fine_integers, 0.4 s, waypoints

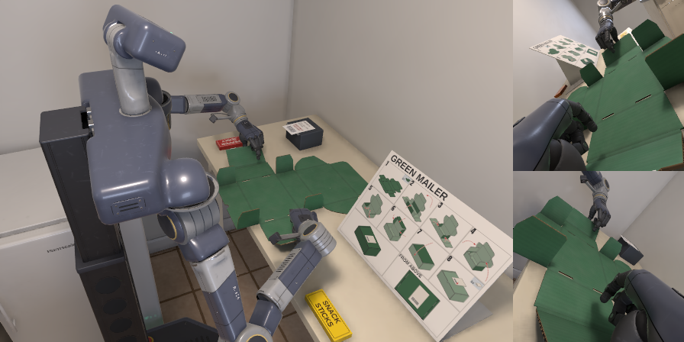R 421 -65 31, 10 35 -93, 26 89 36, 44, tips 15 6 119, 15 87 120, 6 44 74, -10 40 66, -21 39 60. L 458 362 32, 8 -35 -93, -21 91 -36, 44, tips 15 -6 119, 15 -86 120, 6 -44 74, -10 -40 66, -21 -39 60. Base. Camera -25 -803 881, 32 74 -59, 92 -38 2
42100,-6547,3102,4353,30081,5623,4390,1470,619,11920,1451,8650,11959,615,4368,7448,-994,3984,6617,-2107,3897,5958,45827,36250,3209,-3493,30288,-5645,4380,1459,-625,11928,1469,-8648,12029,604,-4362,7449,-1009,-4014,6609,-2145,-3889,5952,0,0,0

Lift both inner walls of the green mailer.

42162,-4840,4302,4314,29756,6603,4291,1520,701,11916,1446,8664,11960,617,4369,7457,-999,3992,6615,-2074,3889,5961,45765,34542,4409,-3462,30000,-6596,4295,1535,-760,11908,1464,-8661,12029,606,-4370,7363,-1017,-4028,6559,-2156,-3941,5961,74,40,-3
